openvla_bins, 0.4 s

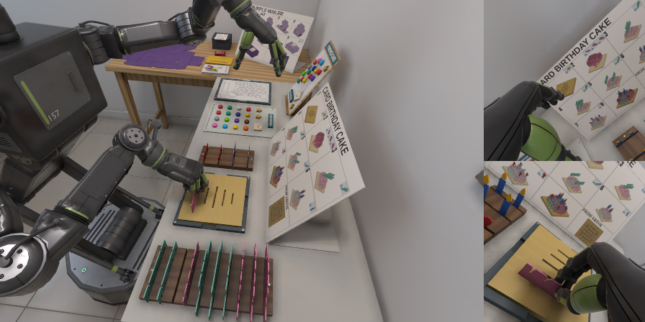R -132 77 680, 12 72 68, 99 -4 -13, 0, tips 15 41 124, 24 53 125, 6 53 125, -10 43 56, -22 42 50. L 43 -252 641, -5 71 70, -97 -19 12, 96, tips 15 12 123, 21 -106 124, 4 -106 125, -13 -107 122, -28 -104 102. Base. Camera 591, 5 -71 -70

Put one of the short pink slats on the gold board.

128 128 128 128 128 128 17 128 114 132 130 137 130 129 137 130 128 128 128 128 128 128 128 128 128 128 128 128 255 128 128 128 128 128 128 128 128 128 128 128 128 128 128 128 128 128 128
